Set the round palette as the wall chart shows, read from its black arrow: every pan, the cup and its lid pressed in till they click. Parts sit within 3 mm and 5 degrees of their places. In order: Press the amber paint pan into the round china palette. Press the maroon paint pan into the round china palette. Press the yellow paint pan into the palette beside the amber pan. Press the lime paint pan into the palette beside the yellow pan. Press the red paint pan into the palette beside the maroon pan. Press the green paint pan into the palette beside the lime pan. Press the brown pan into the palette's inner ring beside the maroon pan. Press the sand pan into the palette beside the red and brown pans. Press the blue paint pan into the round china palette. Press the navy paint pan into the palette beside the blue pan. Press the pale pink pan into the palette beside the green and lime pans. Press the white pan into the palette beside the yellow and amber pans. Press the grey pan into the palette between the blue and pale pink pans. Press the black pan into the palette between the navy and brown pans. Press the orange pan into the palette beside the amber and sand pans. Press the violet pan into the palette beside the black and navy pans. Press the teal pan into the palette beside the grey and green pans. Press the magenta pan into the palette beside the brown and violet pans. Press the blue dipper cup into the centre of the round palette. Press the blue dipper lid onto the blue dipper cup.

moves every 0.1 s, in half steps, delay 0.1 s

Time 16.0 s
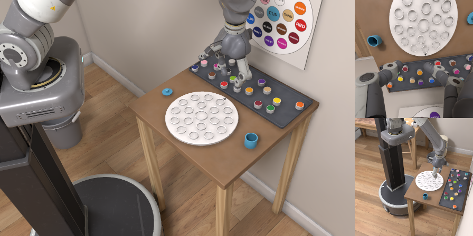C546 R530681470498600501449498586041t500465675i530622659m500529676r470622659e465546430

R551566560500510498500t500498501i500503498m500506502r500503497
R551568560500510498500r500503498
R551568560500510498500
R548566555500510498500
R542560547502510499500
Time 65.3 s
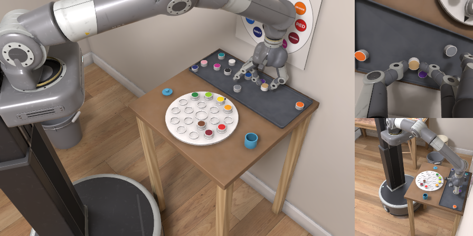C546 R563709491499600501416498555023t500476676i530606671m500522677r470606671e488592446

R421490443r500497501
R419492443r500497501
R417496444
R417498442r500496502
R417498442r500495502
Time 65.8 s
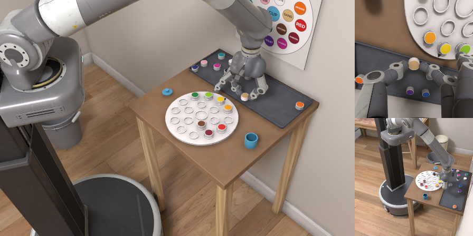C546 R541707476499600502416499554023t500476676i530600675m500522677r470600674e482571432

R419500443
R425502446
R433504453
R449506465
R465510475
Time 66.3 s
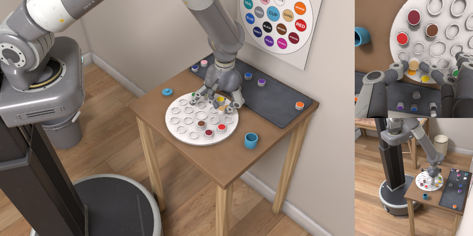C546 R520707461499600502416498554023t500476676i530599675m500522677r470595676e475558424

R483508487
hold
hold
hold
R500512500
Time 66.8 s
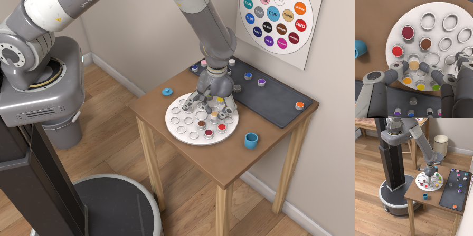C546 R516709458499600502416498555023t500476676i530599675m500522677r470595676e473557422

R500522498t500514495i500502498m500479492r500503498
R502524499t500522491m500467485r500504498
R502518500t500523490i500501499m500465483r500502499
R498520500t500524490i500496502m500465483r500499501
R500524500i500495502
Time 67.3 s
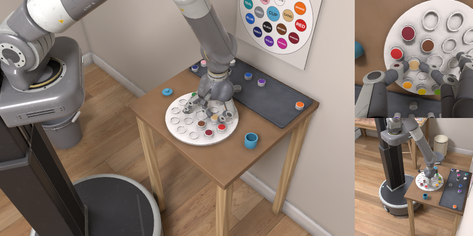C546 R516713457498600502416498555021t500477675i530601673m500521677r470597675e476560423

R498520500i500495502r500498501
R500516500i500497501
R500510500
R500502500
R500500500
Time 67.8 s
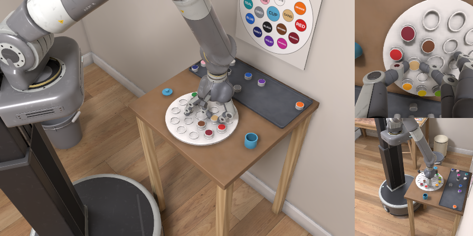C546 R516714457499600502416498555021t500478675i530595676m500522677r470595676e476561423

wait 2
R500500500t500512496m500481493
R500498500t500501500m500499500
Rt500499500m500501500
Rt500497500m500502500
R500498500t500496500m500503500
R500494500t500491500i500508496m500508500r500508496
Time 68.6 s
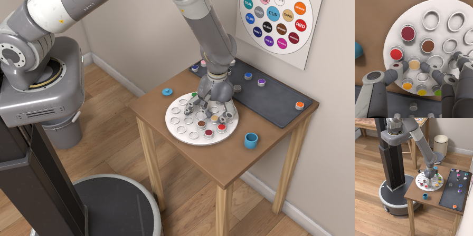C546 R516713457498600502416498554025t500476676i530595676m500524678r470595676e476561423

R500478500t500490500i500516491m500510500r500517491
R501464504i500517491m500507500r500517491
R510470519500500498500i500516490r500516490
R522484536i500513490r500514489
R537494559i500512491r500511491
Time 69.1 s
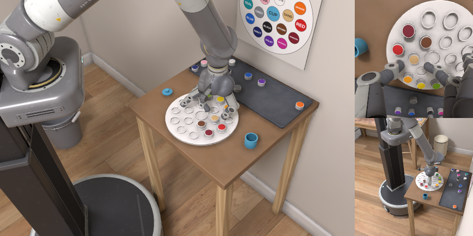C546 R517707459499600502416498555045t500465676i530612667m500533678r470612667e473557423

R548496574502500500500r500508493
R550498580502500499500i500505496
R549500578
R549500578i500501499r500501499
R551500579503500497500i500503497
